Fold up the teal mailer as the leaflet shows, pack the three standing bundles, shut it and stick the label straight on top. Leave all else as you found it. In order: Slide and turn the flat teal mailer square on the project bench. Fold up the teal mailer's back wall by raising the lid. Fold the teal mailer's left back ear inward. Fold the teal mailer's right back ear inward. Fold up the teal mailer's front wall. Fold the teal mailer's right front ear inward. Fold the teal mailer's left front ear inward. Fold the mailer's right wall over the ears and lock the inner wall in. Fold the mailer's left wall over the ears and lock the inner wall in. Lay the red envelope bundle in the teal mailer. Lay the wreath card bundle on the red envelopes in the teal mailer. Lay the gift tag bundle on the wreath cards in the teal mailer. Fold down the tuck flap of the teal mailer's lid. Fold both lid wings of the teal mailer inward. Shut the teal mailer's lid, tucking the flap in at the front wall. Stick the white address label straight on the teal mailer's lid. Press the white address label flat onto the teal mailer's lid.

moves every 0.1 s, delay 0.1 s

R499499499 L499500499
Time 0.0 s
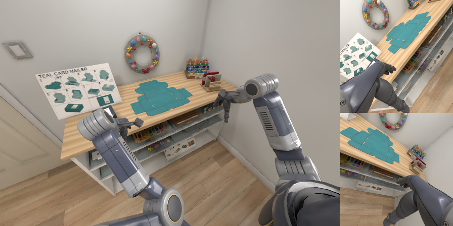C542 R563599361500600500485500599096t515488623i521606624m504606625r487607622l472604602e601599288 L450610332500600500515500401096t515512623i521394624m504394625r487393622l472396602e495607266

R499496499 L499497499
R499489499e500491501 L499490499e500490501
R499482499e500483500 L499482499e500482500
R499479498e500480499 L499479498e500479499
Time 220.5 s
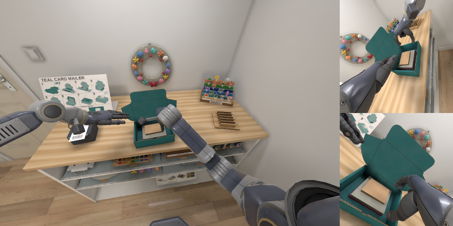C542 R488618362496598518476482595072t515503624i524590625m507590625r490540566l478539560e552620296 L431607339506600504436507423030t558397574i527356597m504347602r482356598l460377585e374549250

R532489494498482499500 L516466519497504483500e504516520
R531489494498481499500 L517467521498504484500t501500500e508513527
R530489494498481499500 L518468524498504484500e511512531
R530489494499481499500 L523474528498503487500e515506534
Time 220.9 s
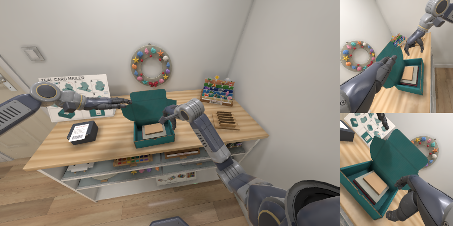C542 R501614359493599514451484586072t515503624i524590625m507590625r490540566l478539560e561621294 L438593348529596500435520427030t556396575i527357596m504347602r482355597l460377585e376556258

R528489496500481499500 L528483532499502492500e520503539
R526490498501482499500 L532492534500501496500t498499500e524502541
R523492501504482499500 L534498535500500498500e527501539
R520494503506482498500 L535504535e530500537
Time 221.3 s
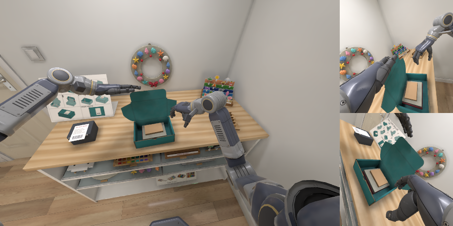C542 R513610358491599512428485568072t515503624i524590625m507590625r490540566l478539560e569619293 L450585361543590496435528429030t557397575i527357596m504347602r482355597l460377585e384558274

R517494506507483498500 L535509534t501500500e533501535
R512495505506487499500 L526509524
L512504510
R500498499 L501499501t499500500
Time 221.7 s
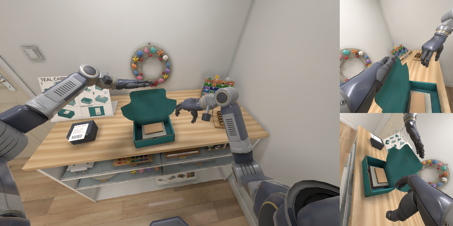C542 R520606360490598519414482547072t515503624i524590625m507590625r490540566l478539560e573616294 L464587375543590496435527429030t557397574i527357596m504347602r482355597l460377585e396557288

Lt498499500
hold
Lt499500500
hold
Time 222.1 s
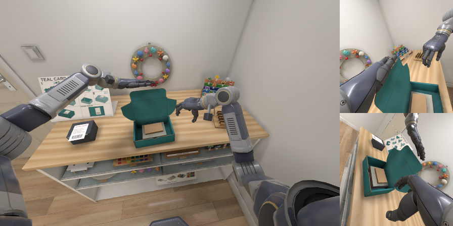C542 R520606360490598519413482546072t515503624i524590625m507590625r490540566l478539560e573616295 L464587376543590496436528429030t556396574i527357596m504347602r482355597l460377585e397558289

R500500500 L500500499
Lt500499500
hold
hold
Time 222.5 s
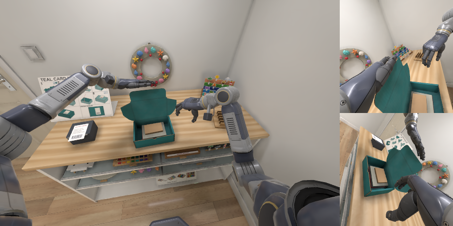C542 R520606360490598519413482547072t515503624i524590625m507590625r490540566l478539560e573616294 L464587376543590496436528429030t556397574i527357596m504347602r482355597l460377585e397558289

R500500499
R501500499501499500500 L500501499
R505498503505493500500 L501506497
R509496508509487499500 L501510494
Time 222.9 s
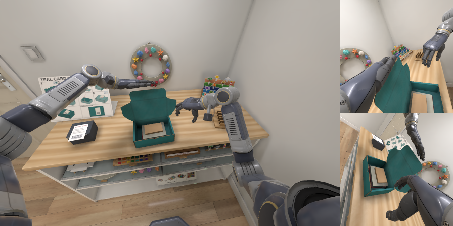C542 R520606361489597521412481544072t515503624i524590625m507590625r490540566l478539560e573616294 L464588376543590497436528429029t556396574i527357596m504347602r482355597l460377585e397558289

R511496511510485499500 L501512491
R510496511511485499500 L502511489501500500500
R509497511512485500500 L503508484502500500500
R508497512512485500500 L504505480503499501500i500501501
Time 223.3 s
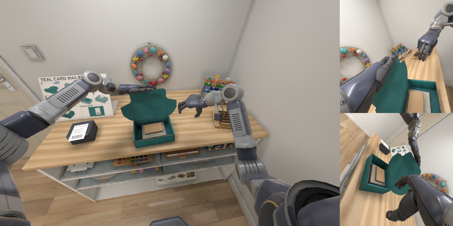C542 R525605367483592534404476517072t515503624i524590625m507590625r490540566l478539560e576614295 L465593371543590498436529429030t556396574i527355595m504347602r482355597l460377585e393562285

R508497512512486499500 L505507478505499502500i500501502
R509497512512486499500e501495503 L504510480508499503500e486501483
R509498512512485500500e504490505 L503514485512499504500e487504484
R508498513512485499500 L502517491516499504500e489509485
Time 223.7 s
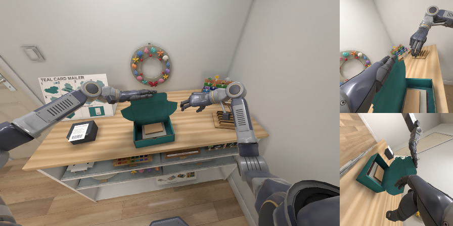C542 R528604373476586545403476494072t515503624i524590625m507590625r490540566l478539560e577613297 L466597365540591508436534431031t556396574i528353592m504347602r482355597l460377585e387562279

R509498513512486499500 L502518495517500504500
R508498512511485500500 L501519497517500505500i499504506
R508498513511485500500 L500520501517500506500
R509498514512486499500 L499522504516501506500i498507510
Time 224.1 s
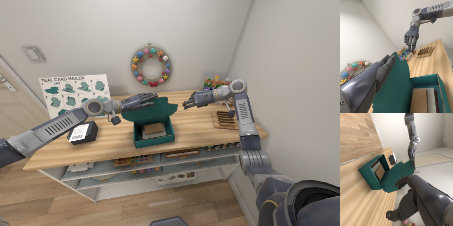C542 R531603379465578553407480468072t515503624i524590625m507590625r490540566l478539560e578609300 L467603364536587534435549442032t556396574i529351589m504346602r482355597l460377585e383569273

R509498515512486499500 L498526506515501506500i497509512
R508499516511486499500 L497528508515501507500i497510512
R503500518507492499500 L497526511515501507500i497511513
R497499518 L497520511515502506500e515543492
